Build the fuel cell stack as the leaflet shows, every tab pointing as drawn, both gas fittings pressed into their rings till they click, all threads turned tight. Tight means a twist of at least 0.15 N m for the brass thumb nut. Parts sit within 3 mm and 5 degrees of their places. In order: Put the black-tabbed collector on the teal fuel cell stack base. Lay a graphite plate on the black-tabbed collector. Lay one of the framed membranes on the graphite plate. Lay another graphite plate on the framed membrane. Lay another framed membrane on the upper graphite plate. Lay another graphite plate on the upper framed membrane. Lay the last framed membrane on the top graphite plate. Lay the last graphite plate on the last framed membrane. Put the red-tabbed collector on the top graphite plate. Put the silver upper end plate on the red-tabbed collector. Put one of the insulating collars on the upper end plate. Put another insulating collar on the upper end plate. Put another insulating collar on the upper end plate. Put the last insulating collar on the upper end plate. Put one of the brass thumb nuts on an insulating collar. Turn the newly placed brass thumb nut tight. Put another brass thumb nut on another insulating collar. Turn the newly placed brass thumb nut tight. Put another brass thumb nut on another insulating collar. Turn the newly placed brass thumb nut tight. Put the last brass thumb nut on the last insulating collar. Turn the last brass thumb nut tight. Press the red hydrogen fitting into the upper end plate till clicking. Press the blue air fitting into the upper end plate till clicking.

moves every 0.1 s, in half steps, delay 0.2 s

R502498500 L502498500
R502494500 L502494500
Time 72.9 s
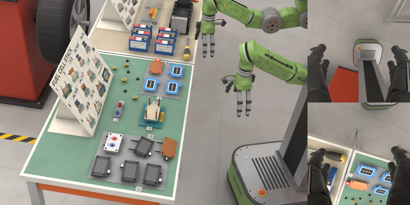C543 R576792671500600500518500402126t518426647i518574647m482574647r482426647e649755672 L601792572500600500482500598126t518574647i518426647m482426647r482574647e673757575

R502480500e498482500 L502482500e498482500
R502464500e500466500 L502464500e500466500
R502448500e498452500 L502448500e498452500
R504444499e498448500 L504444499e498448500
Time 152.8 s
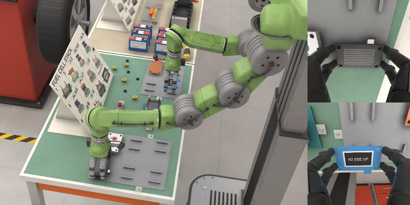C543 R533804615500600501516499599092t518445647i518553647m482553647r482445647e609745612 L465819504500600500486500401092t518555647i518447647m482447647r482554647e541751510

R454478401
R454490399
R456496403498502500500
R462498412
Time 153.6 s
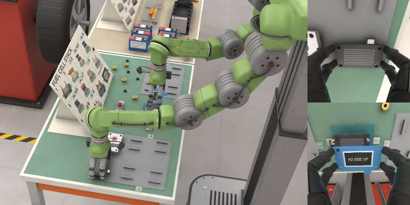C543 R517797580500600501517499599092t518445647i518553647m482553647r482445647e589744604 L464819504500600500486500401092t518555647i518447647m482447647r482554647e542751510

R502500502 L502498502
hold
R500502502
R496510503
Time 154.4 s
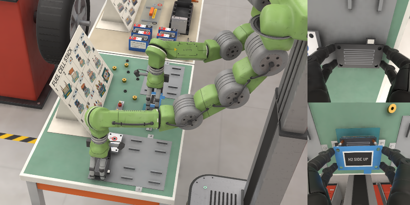C543 R514800579500600500517500599092t518445647i518553647m482553647r482445647e587745603 L464819504500600500486500401092t518555647i518447647m482447647r482554647e541751510

R502526502
R502532502
R502536502
R502530502
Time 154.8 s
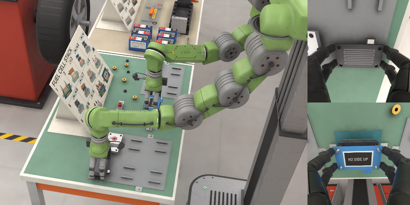C543 R514806579500600500517500599092t518445647i518553647m482553647r482445647e587747603 L464819504500600500486500401092t518555647i518447647m482447647r482554647e541751510

R502518502t500504500i500494500m500494500r500507500
Rt500501500i500498500m500498500r500502500
Rt500499500i500501500m500501500r500499500
Rt500499500i500501500m500501500r500499500
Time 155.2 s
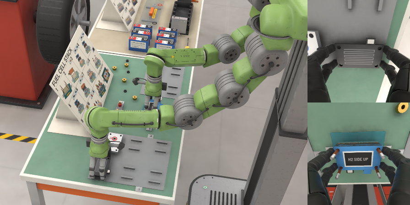C543 R514810579500600500517500599092t518445647i518553647m482553647r482445647e587749603 L464819504500600500486500401092t518555647i518447647m482447647r482554647e541751510

Rt500498500i500502500m500502500r500498500
Rt500497500i500503500m500502500r500498500
Rt500496500i500504500m500504500r500496500
Ri500504500m500504500r500497500
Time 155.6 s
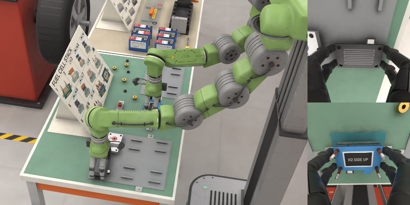C543 R514810579500600500517500599097t518442647i518556647m482555647r482443647e587749603 L464819504500600500486500401092t518555647i518447647m482447647r482554647e541751510

Rt500499500r500499500
Rm500502500
Ri500501500
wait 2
R502486502 L502486502t500494500i500510500m500511500r500487500
R502470502502500500500t500504500i500498500m500497500r500503500 L505472505t500490500i500515500m500516500r500482500
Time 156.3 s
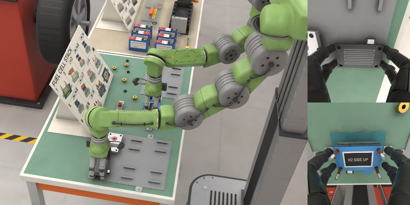C543 R514810579500600500517500599104t518440646i518560647m482560647r482440647e587749603 L464819504500600500486500401092t518555647i518447647m482447647r482554647e541751510

R503446504502502500500t500509500i500492500m500492500r500508500 L518458528i500516500r500481500
R504432514500506500500t500512500i500489500m500488500r500512500 L538454553498502500500m500517500
R507444552500526500500t500509500i500489500m500488500r500512500 L551456576
R511472593500546500500t500496500i500500499m500499500r500501500 L559462589i500515500m500516500r500483500
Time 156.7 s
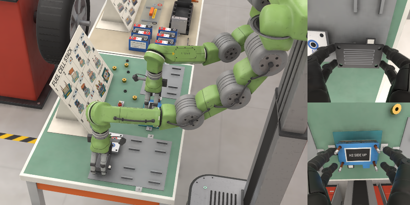C543 R514801579500600500518500598090t518447646i518553647m482552647r482448647e587746604 L467812509500600500486500401091t518554647i518447647m482447647r482554646e545753513

R512494619500558500500t500499500i500495500m500494500r500506500 L562466594t500492500
R509502626502562500500t500497500i500498500m500498500r500503500 L562468594i500514501m500515501r500484501
R509510626502564498500t500505500i500495500m500495500r500505500 L562468594502502498500m500514501r500485501
R511518624502564498500t500507500i500496500 L561470592t500493501i500512501m500513501
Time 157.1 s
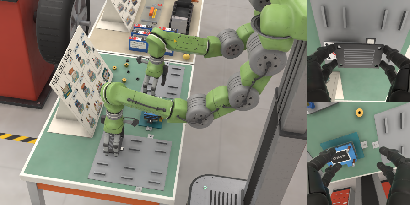C543 R515797601499600500552501585083t518448647i518547647m482545647r482455647e592746610 L479805527499600499485499401091t518554647i518447647m482447647r482554646e555757519

R511522622502564500500 L559470593t500492501i500513500m500514501r500484501
R511522622502562500500t500504500 L561470592t500491501i500515500m500516500r500482500
R511522622502562500500t500503500e494504527 L563476594t500490500i500516500m500517500
R511522624502562500500t500503500i500494500m500493500r500507500 L564484596
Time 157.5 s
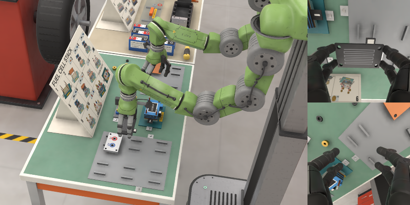C543 R517801626500600499584500554073t518455647i518544647m482543647r482457647e593748615 L491799546499600500485499401091t518554647i518447647m482447647r482554647e563758525

R511522624502564500500t500502500i500499500m500499500r500501500 L564492596500502498500
R511522622502562500500m500501500r500499500 L562496594
R509520612502558500500 L559498589
R509518598502550500500 L554498581
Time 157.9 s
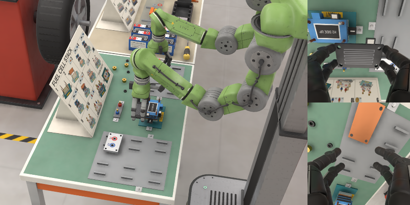C543 R519806651501600499599500513068t518457647i518541647m482541647r482459647e590749621 L504797565499600499484499401091t518554647i518447647m482447647r482554647e568758530

R506512570504538501500i500501500 L540498559e508494517
R504506544504524501500 L527498537502502500500e505492509
R502500518 L514498514e503496504
L506498501e498500500
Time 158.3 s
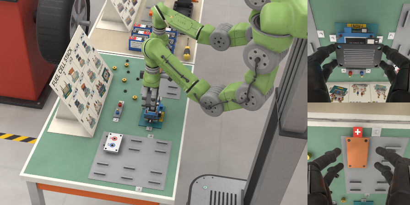C543 R520809667500600500599500485069t518457647i518542647m482542647r482458647e587750627 L512797579500600499483499401091t518554647i518447647m482447647r482554647e571758534

R502498498500500500500 Le496500501
hold
hold
hold
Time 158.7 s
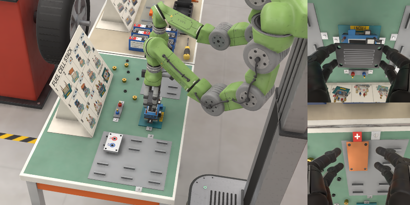C543 R521809667500600500599500484069t518457647i518543647m482542647r482458647e587750628 L513797579500600500483499401091t518554647i518447647m482447647r482554647e571758534

hold
R501496496
L501498496
R501496496
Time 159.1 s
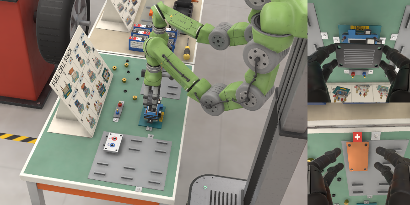C543 R521809667500600500599500484069t518457647i518543647m482542647r482458647e587750628 L513797579500600500483499401091t518554647i518447647m482447647r482554647e571758534

L501498496
hold
hold
R502510498 L508506497502498500500
R499522496 L513514494
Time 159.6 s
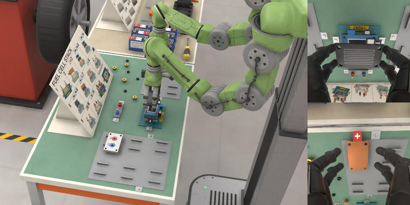C543 R520809667500600500599500484069t518457647i518543647m482542647r482458647e587750628 L512797579500600500483500401091t518554647i518447647m482447647r482554647e571758534

R499534496502500500500 L511520494
R500538498 L508520497500498500500
R502538498 L504522497
R502530498500500502500t500503500i500497500m500497500r500503500 L504524497
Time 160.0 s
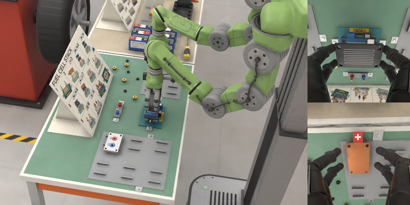C543 R520815667501600500599499484069t518457647i518543647m482542647r482457647e586752627 L514800578500600500484500401091t518554647i518447647m482447647r482554647e573760533

R502516498t500505500i500495500m500495500r500505500 L502530498
Rt500505500i500495500r500505500 L502532498
Rt500505500i500495500m500495500r500505500 L502526498
Rt500505500i500495500m500495500r500505500 L502514498t500493500i500512500m500512500r500486500
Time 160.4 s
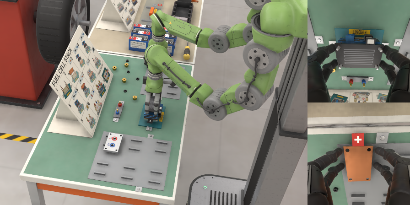C543 R520819667500600500599500484061t518462647i518539647m482539647r482461647e587753627 L514807578500600500484500401091t518554647i518447647m482447647r482554647e574762532

Rt500502500 L502506498t500498500i500504500m500504500r500495500
Rt500507498i500489498m500489498r500511498 Lt500501500i500499500m500499500r500501500
Rt500513497i500482496m500482496r500518496 Lt500501500i500499500m500499500r500501500
Rt500515497i500479495m500480495r500521495 Lt500502500i500498500m500498500r500502500
Ri500480496 Lt500502500i500498500m500498500r500502500
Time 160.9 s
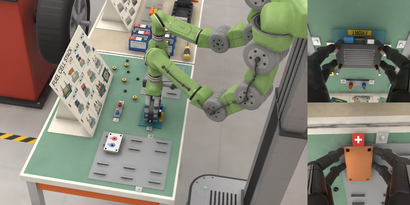C543 R520819667500600500599500484053t518466646i518535646m482534646r482466646e587753627 L514809578500600500484500401095t518556647i518445647m482445647r482556646e574763532

Rt500512497i500482496m500482496r500518496 Lt500505500i500496500m500496500r500504500
Rt500511498i500483497m500483497r500516497 Lt500504500
Rt500510498i500485497m500485497r500515497 Lt500502500i500497500m500497500
Rm500486497
Rt500509498i500486497r500514497
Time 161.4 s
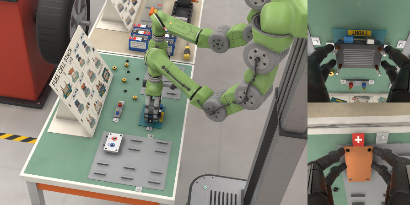C543 R520819667500600500599500484053t518466646i518535646m482534646r482466646e587753627 L514809578500600500484500401104t518560647i518441647m482440647r482559646e574763532

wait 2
R502484498 L502486498
R502466500 L502470498t500502500i500498500m500498500r500502500
R502438500 L497448492i500497500
R502416498t500510498i500485497m500485497r500515497 L489436481r500502500
R501404496 L466452456
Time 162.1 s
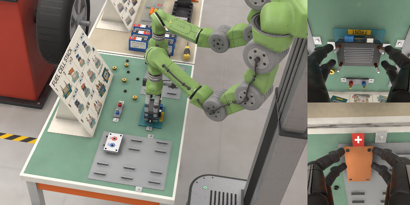C543 R520813667500600500599500484053t518466646i518535646m482534646r482465646e587751627 L514803578500600500484500401107t518562647i518439647m482439647r482561647e573761532

R500408488 L442480431500502500500
R497438450 L428498417
R494474410 L426504415
R494496386 L428514415498500500500
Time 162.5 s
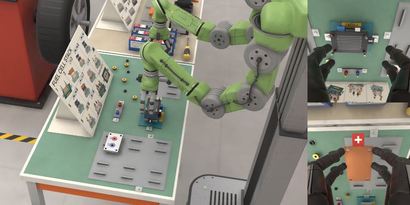C543 R520796664499600501599501484053t518466646i518535646m482534646r482465646e587746626 L504797567500600501483501401108t518562647i518438647m482439647r482562647e568758530

R495498379 L430522417
R496496381 L432526419
R496498381 L432528420500502502500
R494500382 L435530424
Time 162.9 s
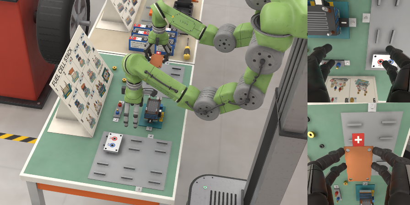C543 R518796643500600501599500484053t518466646i518535646m482534646r482465646e592748618 L490801552501600500483500401108t518562647i518438647m482439647r482562647e560757526

R494500382 L440528432
R494498382 L457520449
R496498381 L473510467
R496498381 L490504485
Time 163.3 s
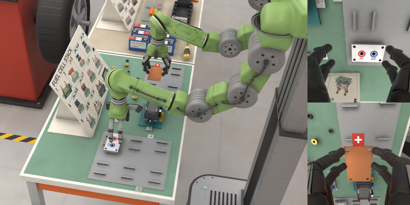C543 R517796619500600501599500484053t518466646i518535646m482534646r482465646e593749613 L477807537501600501482501402108t518562647i518438647m482439647r482562647e551755522

R496498383
R497500389
R496498400
R496498424
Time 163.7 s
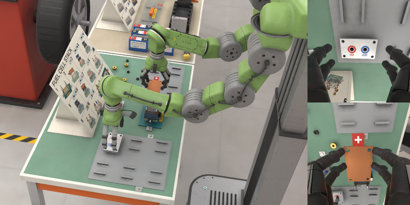C543 R516796595500600501599500484053t518466646i518535646m482534646r482465646e589750607 L475808534500600500483500402108t518562647i518438647m482439647r482562647e551754522

R497498452
R501498478
hold
hold
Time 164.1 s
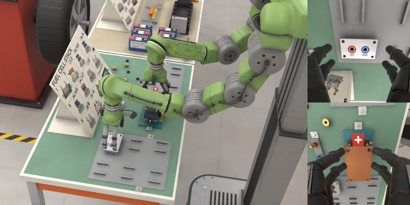C543 R514797582500600501599500484053t518466646i518535646m482534646r482465646e587750604 L475808534500600500483500402108t518562647i518438647m482439647r482562647e551754522

R502498502
hold
hold
hold
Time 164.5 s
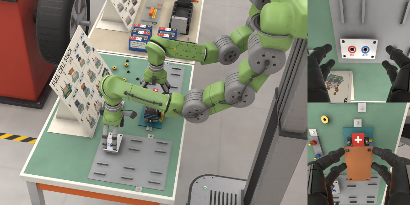C543 R515796581500600500599500484053t518466646i518535646m482534646r482465646e587750604 L475808534500600500483500402108t518562647i518438647m482439647r482562647e551754522

R500500502 L502498502
hold
R502498502
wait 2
R505506505498500500500 L502510500
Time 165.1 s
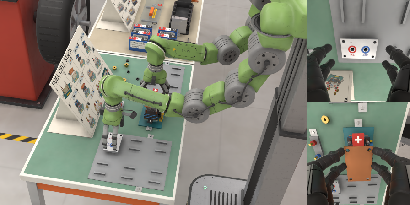C543 R514797581500600500599500484053t518466646i518535646m482534646r482465646e587750604 L475808534500600500483500402108t518562647i518438647m482439647r482562647e551754522

R505514509 L500522500
R506518511 L500534502498500500500
R503518508 L500540502
R503520504 L502536502
